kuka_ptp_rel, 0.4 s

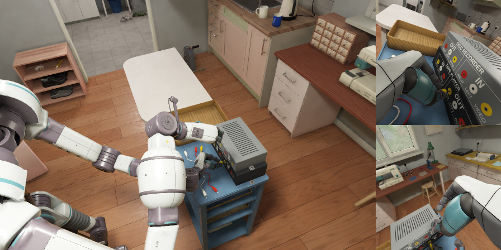R joints 70 38 -56 120 24 -93 119, 726 -74 402, 48 47 -74, 70 -71 0, 12, tips 21 35 153, 23 81 155, 9 54 93. L joints 38 -1 -42 76 -41 -88 148, 792 8 58, 80 -2 -60, 0 -100 4, 0, tips 24 -45 153, 25 -72 155, 9 -56 78. Torso joints 555. Base. Camera 455 -670 1113, 20 68 -71, 93 -35 -7

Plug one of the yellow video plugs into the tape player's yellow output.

R: GRIP(12.4)
L: PTP_REL {A1 0.14, A2 -0.11, A3 0.06, A4 -0.27, A5 0.00, A6 0.10, A7 0.01}
